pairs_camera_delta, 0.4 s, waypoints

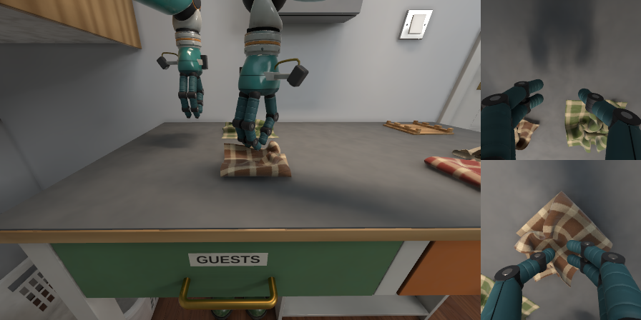R 36 -41 349, 0 91 43, -68 31 -67, 16, tips 0 -17 145, 12 16 146, -12 16 146. L -125 -142 484, 0 90 43, 6 -43 90, 49, tips 0 34 145, 12 -32 147, -12 -33 146. Base. Head 0 25. Camera 343, 0 -91 -42

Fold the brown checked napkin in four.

R: position x=+1 y=+20 z=+9 rotation rx=+0.5 ry=-6.1 rz=-2.9 grip=-1 thumb thumb_x=+0 thumb_y=+0 thumb_z=+1 index index_x=+0 index_y=+0 index_z=+1 middle middle_x=+0 middle_y=+0 middle_z=+1 | L: position x=+0 y=+0 z=+0 grip=+1 thumb thumb_x=+0 thumb_y=+0 thumb_z=+0 index index_x=+0 index_y=+0 index_z=+0 middle middle_x=+0 middle_y=+0 middle_z=+0
